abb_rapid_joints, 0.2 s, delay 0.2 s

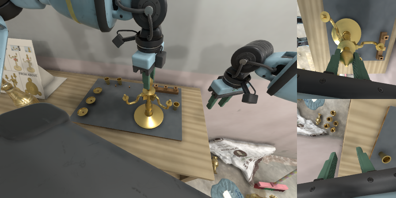R joints 121 22 -97 85 -83 86 -157, 542 -92 128, -1 0 -100, -63 78 0, 45. L joints 151 37 -114 111 -63 80 158, 440 160 232, 0 0 -100, 100 3 0, 27. Torso joints 427. Base. Head 26 50. Camera 172 34 492, 58 28 -76, 43 -90 0
T_ROB_R: MoveAbsJ [120.9,22.1,-96.9,85.0,-83.2,86.5,-156.5], vmax, fine, tool0;
T_ROB_R: g_MoveTo 44.7;
T_ROB_L: MoveAbsJ [150.7,36.6,-113.6,111.4,-63.3,80.2,157.8], vmax, fine, tool0;
T_ROB_L: g_MoveTo 27.3;
Set_torso [427.1];
Set_base [0.0,0.0,0.0];
Set_head [25.7,49.8];

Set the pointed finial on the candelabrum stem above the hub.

T_ROB_R: MoveAbsJ [120.9,22.1,-96.8,84.9,-83.2,86.5,-156.6], vmax, fine, tool0;
T_ROB_L: MoveAbsJ [148.3,37.2,-111.0,111.5,-65.0,81.6,137.0], vmax, fine, tool0;
T_ROB_L: g_MoveTo 15.1;
Set_base [0.2,-0.1,0.0];
